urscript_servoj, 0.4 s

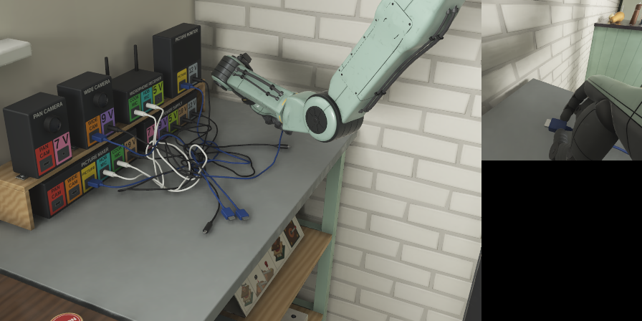R joints 24 26 70 -47 -107 146, 491 -389 48, 11 -53 -84, -98 -19 -1, 6, tips 22 38 129, 24 72 131, 8 53 76, -14 50 69. Torso joints 693. Base. Camera -47 1004 707, 39 -80 -46, -90 -45 2
servoj([0.4232, 0.4456, 1.2156, -0.8230, -1.8710, 2.5555])
rq_move(243)
set_thumb([0.022, 0.038, 0.129])
set_index([0.024, 0.072, 0.131])
set_middle([0.008, 0.053, 0.076])
set_ring([-0.014, 0.050, 0.069])
set_torso([0.693])
set_base([0.000, 0.000, 0.0000])

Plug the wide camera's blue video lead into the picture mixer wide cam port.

servoj([0.2707, 0.2712, 1.5650, -0.8734, -1.9456, 2.3702])
rq_move(255)
set_thumb([0.026, 0.066, 0.112])
set_index([0.031, 0.044, 0.111])
set_middle([0.008, 0.055, 0.075])
set_ring([-0.014, 0.052, 0.067])
set_base([0.000, 0.000, -0.0002])
